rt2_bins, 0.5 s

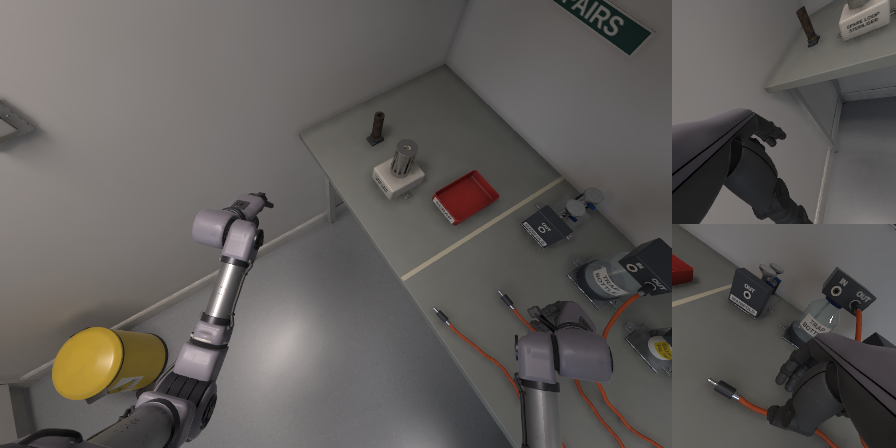R 410 -434 74, 5 6 -100, 72 -70 0, 26, tips 15 26 125, 22 67 125, 5 67 125, -11 40 66, -27 37 60. L 494 297 44, 0 0 -100, -100 0 0, 96, tips 15 12 123, 26 -105 124, 5 -106 125, -16 -106 122, -40 -102 103. Base. Camera 217 14 827, 38 9 -92, 24 -97 0

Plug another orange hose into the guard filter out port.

0 128 129 124 126 128 131 184 128 128 128 128 128 128 128 128 128 128 128 128 128 128 128 128 128 128 128 128 128 0 128 128 128 128 128 128 128 128 128 128 128 128 128 128 128 128 128 128
